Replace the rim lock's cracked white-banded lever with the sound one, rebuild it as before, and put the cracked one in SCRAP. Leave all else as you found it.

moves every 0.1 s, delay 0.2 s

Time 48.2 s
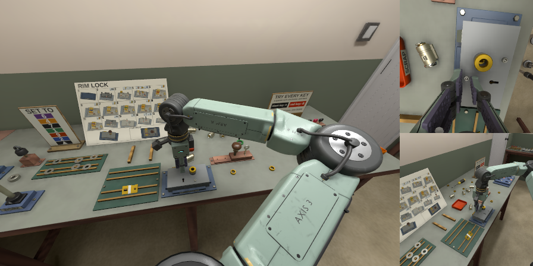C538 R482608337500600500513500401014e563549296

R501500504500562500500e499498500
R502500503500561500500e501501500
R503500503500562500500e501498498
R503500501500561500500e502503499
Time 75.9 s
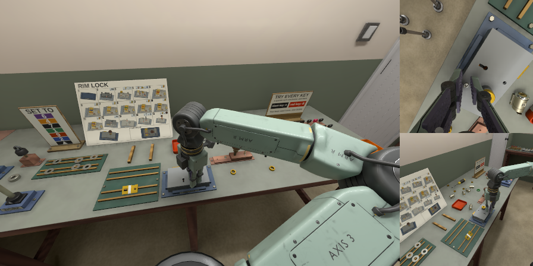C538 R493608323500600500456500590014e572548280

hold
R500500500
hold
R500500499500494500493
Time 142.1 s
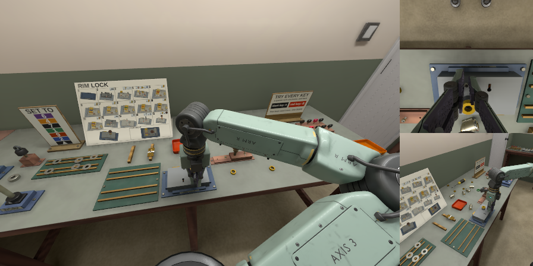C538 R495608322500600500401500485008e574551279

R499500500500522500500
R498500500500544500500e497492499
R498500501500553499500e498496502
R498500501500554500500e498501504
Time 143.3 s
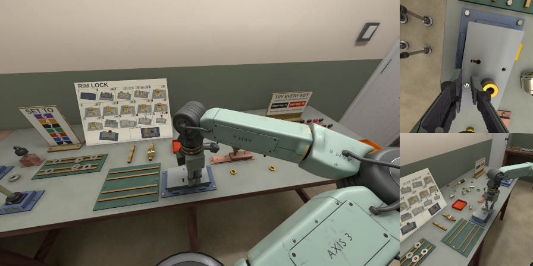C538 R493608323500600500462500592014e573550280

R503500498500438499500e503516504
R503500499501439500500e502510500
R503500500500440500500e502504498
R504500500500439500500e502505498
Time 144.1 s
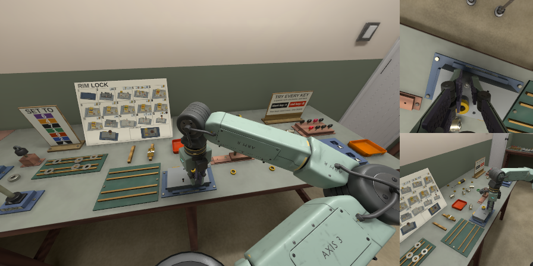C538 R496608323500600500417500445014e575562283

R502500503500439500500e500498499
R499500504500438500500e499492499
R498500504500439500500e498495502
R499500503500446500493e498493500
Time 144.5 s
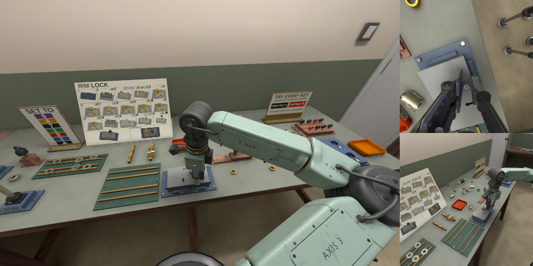C538 R497608324500600500501500400014e575561282

R500500500500488500500
R501500498500533500500
R500500497500556500500
R500500497500561500500e496467484
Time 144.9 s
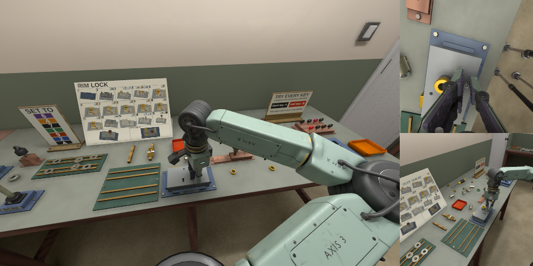C538 R496608325500600500532500405009e575558281

R499500497500560500500e496479490
R498500497500561500497e498492497
R498500498500562500500e499499501
R497500498500561500500e499499502
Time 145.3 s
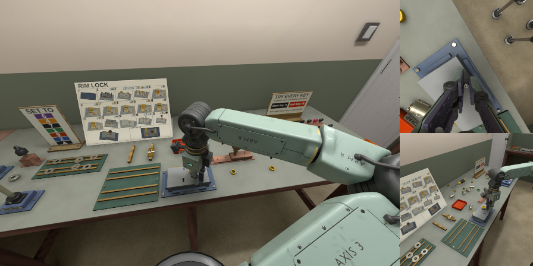C538 R496608323500600500438500421008e574548276

R497500499500561500500e498498502
R497500500500562500500e498500503
R497500501500561500500e498504506
R497500502500561500500e499503505
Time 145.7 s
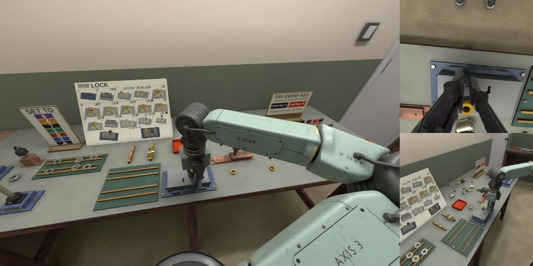C538 R495608322500600500400500499008e573547277

R497500502500562500500e498501505
R498500503500562500500e499504506
R498500503500562500500e499499503
R499500503500553500506e499503504
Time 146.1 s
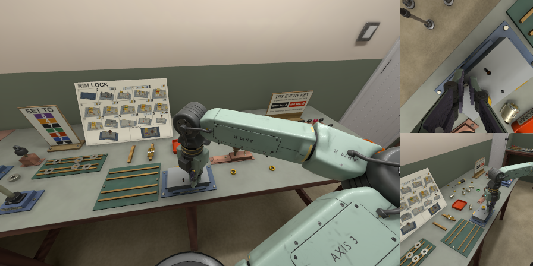C538 R494608323500600500428500569008e573548278

R500500501500513500500
R501499498500467500500e505525509
R502500497500443500500
R502500498500439500500
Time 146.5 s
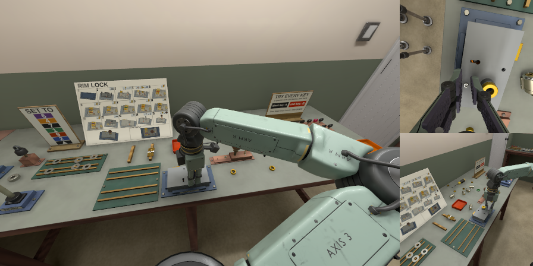C538 R493608323500600500453500588014e573553281

R503500498500439500500e502517504
R503500499500439500500e502510501
R504500499500439499500e502500497
R503500500500438500500e502505499
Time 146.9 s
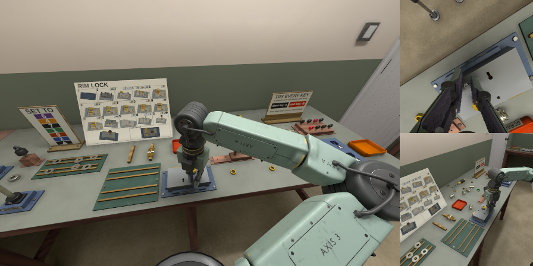C538 R494608323500600500405500530014e575561284

R503500501500438500500e502501497
R503500502500438500500e503502497
R504500502500439500500e502501497
R503500502500439500500e501498497
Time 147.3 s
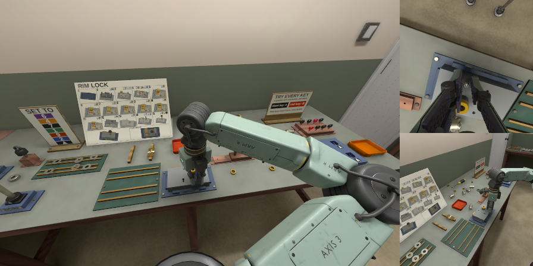C538 R496608323500600500424500436014e575562283

R502500503500439500500e500496498
R499500504500439500500e499494500
R498500504500439500500e498502505
R498500503500448500493e498496502
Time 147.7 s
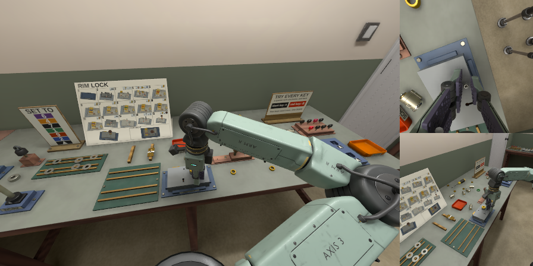C538 R497608324500600500503500400014e575561282

R500500501500487500500
R501500498500533500500
R501500496500557500500e498470484
R500500496500562500500
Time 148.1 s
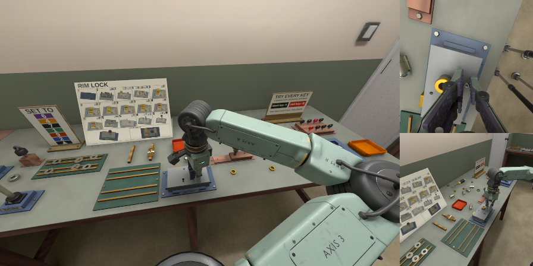C538 R496608325500600500523500403009e575557281

R499500497500562500500e497481491
R498500497500562500497e498489495
R498500497500562500500e498497500
R497500498500560500500e499502503
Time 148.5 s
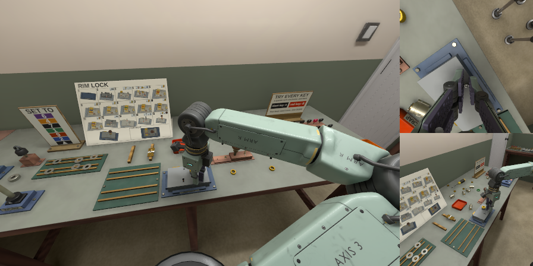C538 R496608323500600500438500422008e574548276

R497500499500562500500e498501504
R497500500500562500500e498501504
R497500500500561500500e499504506
R497500501500562500500e499503506
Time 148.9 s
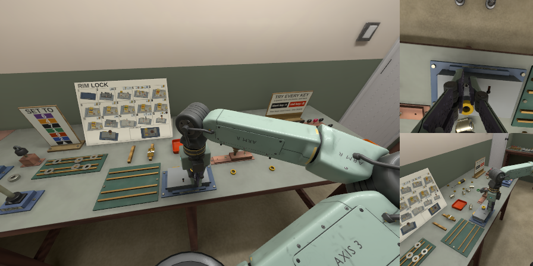C538 R495608322500600500401500487008e573548277

R497500502500562500500e498500505
R498500502500561500500e499504505
R498500503500561500500e498496501
R499500503500557500500e499499502
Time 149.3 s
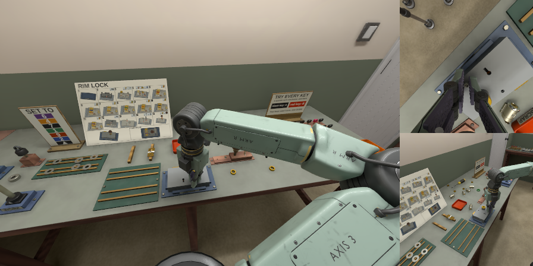C538 R494608323500600500428500569008e573548279

R500500502500538500500e500503503
R500500501500515500500
hold
hold
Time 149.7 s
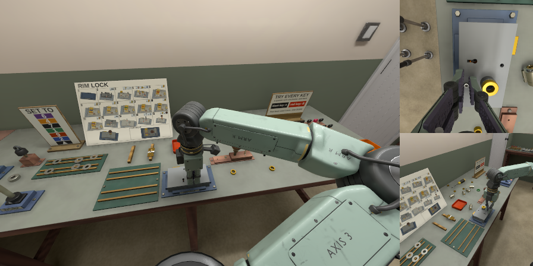C538 R493608324500600500485500599008e572549280

R501500499500475500506
R502500497500450500500e505526508
R502500497500438500500
R502500498500438500500
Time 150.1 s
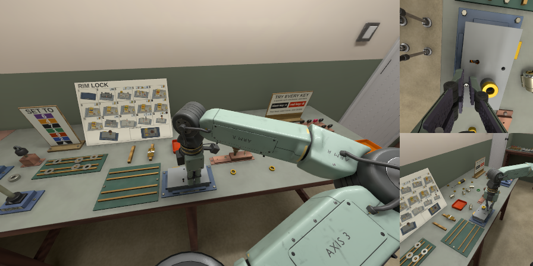C538 R494608323500600500453500588012e573554282

R502500498500440500500e502513502
R503500499500439500500e502505498
R504500499500439500500e502501496
R504500500500439500500e501498496
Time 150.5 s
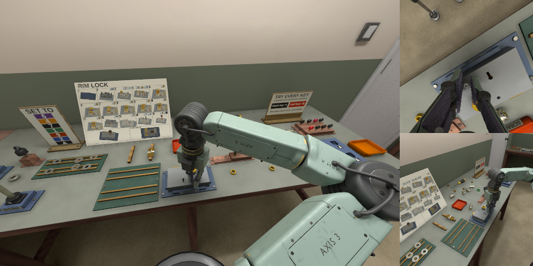C538 R495608323500600500402500519014e575561283

R503500501500437500500e501501498
R503500501500438500500e501502499
R503500502500439500500e501504500
R504500503501439500500e501500497
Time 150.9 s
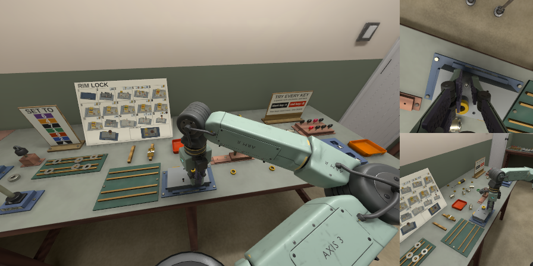C538 R496608323500600500417500444014e575561282

R502500503500439500500e500496498
R500500504500439500500e498496501
R498500504500438500500e498500504
R498500503500447500493e498498503
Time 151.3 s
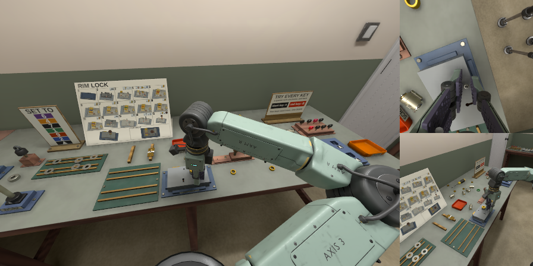C538 R497608324500600500491500400014e576562282

R499499500500489500500
R500500498500533500500
R501500497500557500500
R500500496500562500500
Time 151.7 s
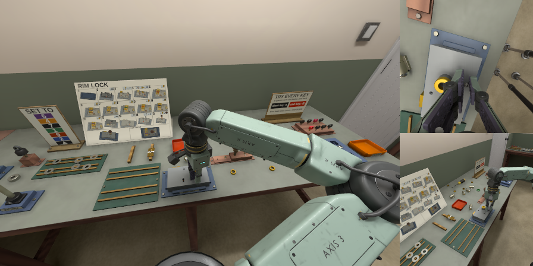C538 R496608325500600500533500406009e575560282

R499500497500561500497e496475488
R499500497500560500500e497485493
R498500497500561500500e498495499
R497500498500561500500e499498501
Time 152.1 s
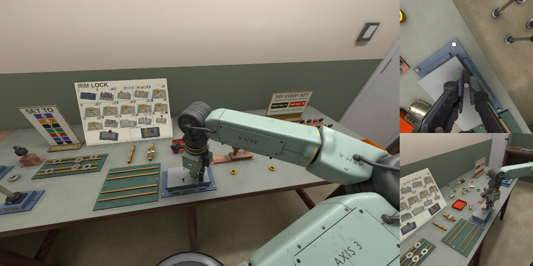C538 R496608323500600500448500415008e574549277

R497500498500562500500e498499503
R497500499500561500500e499504505
R497500500499562500500e499504506
R497500501499561500500e498501505
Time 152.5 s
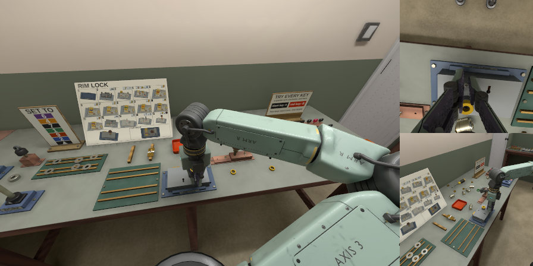C538 R495608323500600501401500487008e573547277

R497500501500562500500e499502505
R497500502500562500500e500505506
R498500502500561500500e498499503
R499500502500554500506
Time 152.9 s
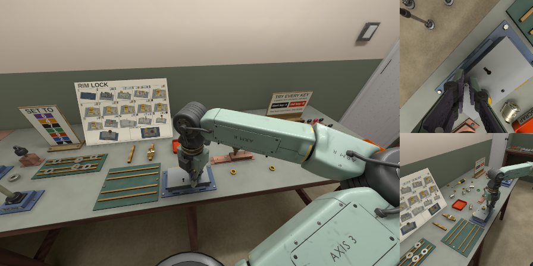C538 R494608323500600500427500569008e573548279

R500500500500511500500
R501500498500467500500
R501500498500443500500e508532511
R502500498500438500500
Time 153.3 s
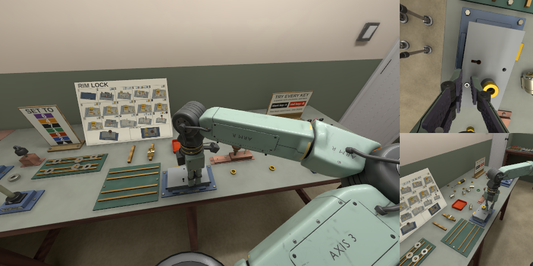C538 R494607323500600500462500593014e572546279

R503500499500438500500
R503500499500438500500e503514502
R503500500500439500500
R504500500500439500500e502502497
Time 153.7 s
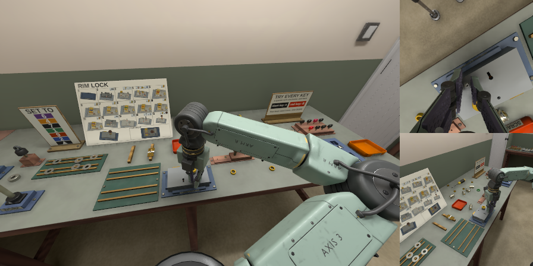C538 R494608323500600500404500530014e575560283

R504501501500439500500e502502497
R504500501500439500500e501497496
R503500501500438500500e501506500
R503500502500438500500e501500498
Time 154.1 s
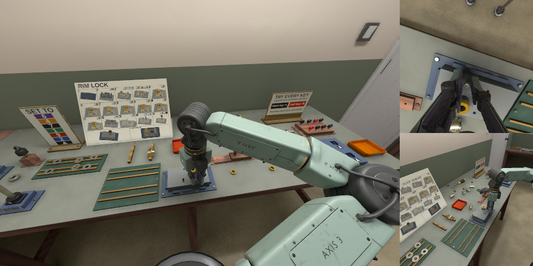C538 R496608323500600500423500436014e576562282

R501500504500439500500e499494499
R500499504500438500500e498497502
R498500504500438500500e498495502
R498500503501447500493e498500503
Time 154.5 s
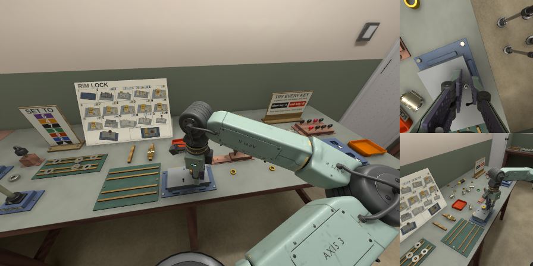C538 R497608324500600500491500400014e576562282

R499500500501488500500
R501500498500533500500
R501500497500557500500
R501500497500561500500
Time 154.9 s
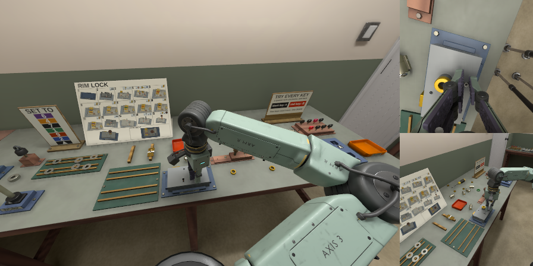C538 R496608324500600500522500403008e575558281

R500500497500561500497
R499500497500561500500e496481492
R498500497500561500500e498493498
R498500497500561500500e499497500
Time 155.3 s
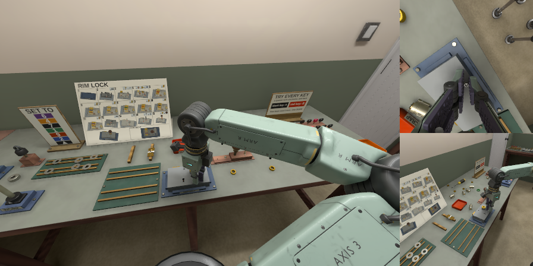C538 R496608323500600500448500415008e574549277

R497500498500561500500e499499502
R497500499499562500500e498498503
R497500500499561500500e498499504
R497500500500562500500e499503505
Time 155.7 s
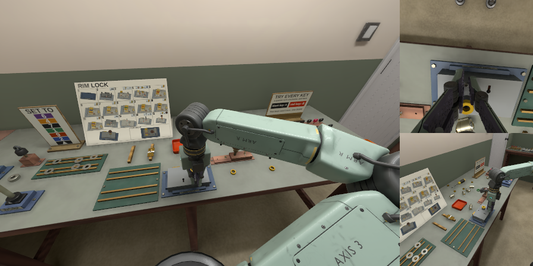C538 R495608323500600501401500487008e573547277

R497500501500561500500e501509507
R497500502500560500500e499502505
R497500502500562500500e499501504
R498500502500554500506e498496501
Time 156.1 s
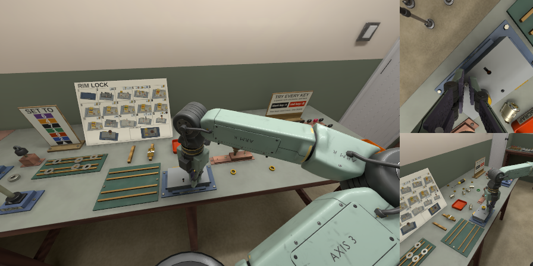C538 R494608323500600500427500569008e573548279

R499500500500512501500
R501500498500468500500
R502500498500444500500
R502500498500438500500e505533511
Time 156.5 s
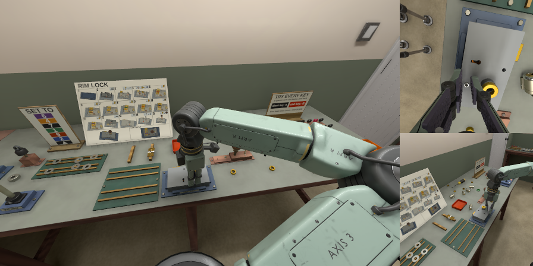C538 R494608323500600500454500589014e573551281

R502500498500439500500
R503500499500438500500e503514502
R504500500500438500500e501500497
R504500500500439500500e502500496
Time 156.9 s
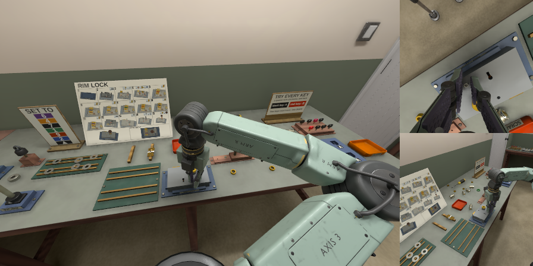C538 R494607322500600500405500530014e575561283

R504500501500440500500e501502498
R504500501500439500500e501502498
R503500502500439500500e501499498
R503500503500439500500e500497498
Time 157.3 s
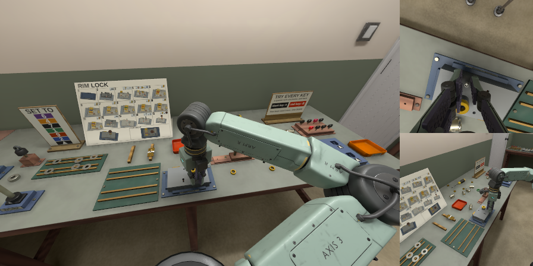C538 R496608323500600500417500444014e575562282

R501500504501438500500e499496499
R499500504501438500500e499496500
R498500503500438500500e498500504
R499500503500442500500e498502504
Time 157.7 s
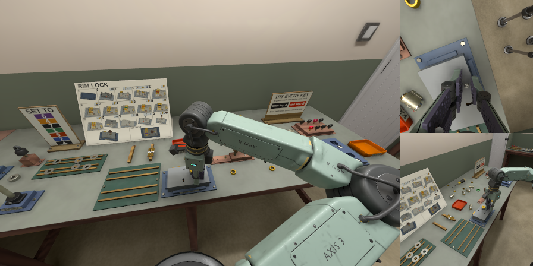C538 R497608324500600500501500400014e575561282

R499500502500463500500
hold
R500500500500498500500
hold
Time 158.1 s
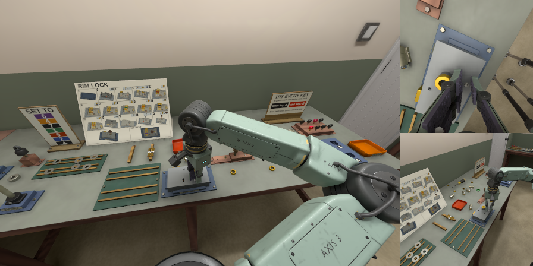C538 R496608325500600500553500415014e575562283

hold
R500500498500524500493
R501500497500549500500
R501499496500561499500
R500500497500562500500e496468485
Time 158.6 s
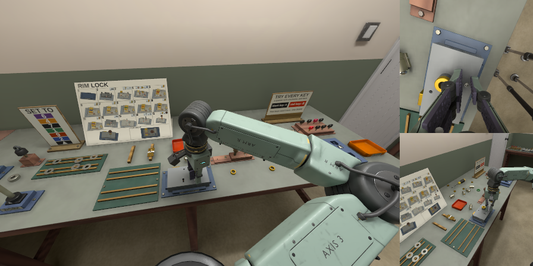C538 R496608324500600500523500403009e575558281

R499500497500561500500e496474488
R499500497500562500497e497485493
R498500497500561500500e499497499
R497500498500561500500e499500502
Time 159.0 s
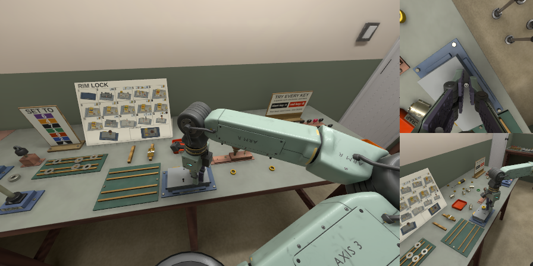C538 R496608323500600500447500415008e574548277

R497500499500562500500e499500503
R497500499500562500500e500503504
R497500500500560500500e500504505
R497500501500562500500e499501504
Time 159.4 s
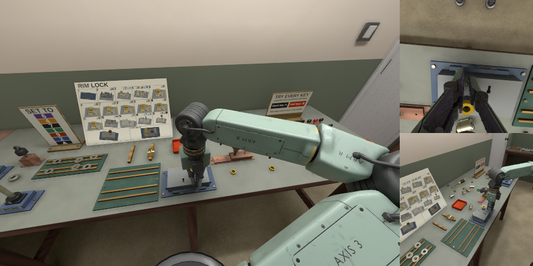C538 R495608322500600500400500497008e573548277

R497500502500563500500e499502505
R497500502500561500500e500504505
R498500503500562500500e499499502
R499500503500553500506
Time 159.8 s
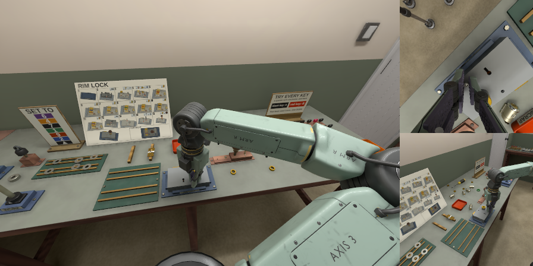C538 R494608323500600500436500576008e573549280

R500500501500512500500
R501499498500467500500e505518506
R501500497500444500500
R502500498500439500500
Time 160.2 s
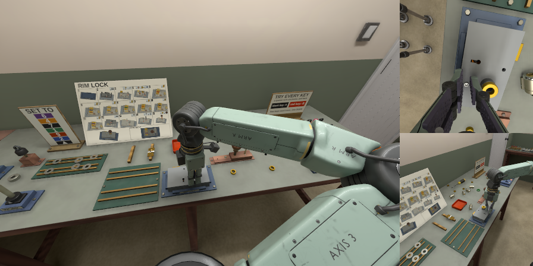C538 R494607324500600500462500592014e572546279

R503500498500439500500
R503501499500439500500e503516503
R503501500500439500500
R504500500500439500500e501503498
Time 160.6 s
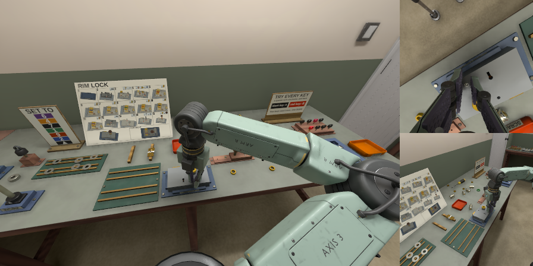C538 R494608322500600500405500530014e574559283

R504500500500439500500e502502497
R504500501500438500500e501497496
R503500502500439500500e501505500
R503500503500438500500e501500498
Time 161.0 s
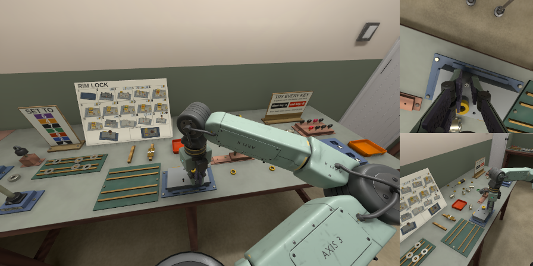C538 R496608323500600500423500436014e575562282

R501500503500438500500e500494498
R500500504500439500500e499497501
R498500504500438500500e499497502
R498500503500447500493e498501504
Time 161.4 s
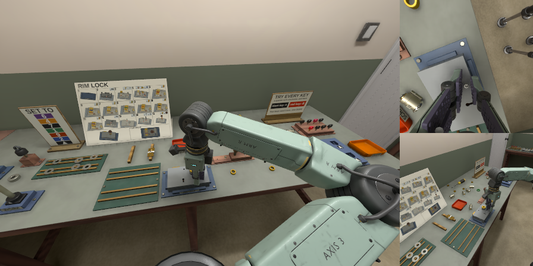C538 R497608324500600500491500400014e576562282

R499499500500488500500
R501500498500533500500
R501500497500557500500
R500500497500561500500
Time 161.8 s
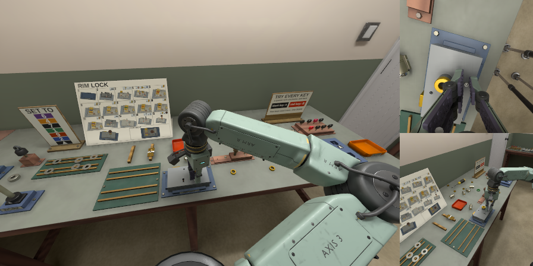C538 R496608324500600500522500402009e575558281

R499500497500563500500
R499500497500561499497e497481492
R498500497500561499500e499493498
R498500498500561500500e498498501
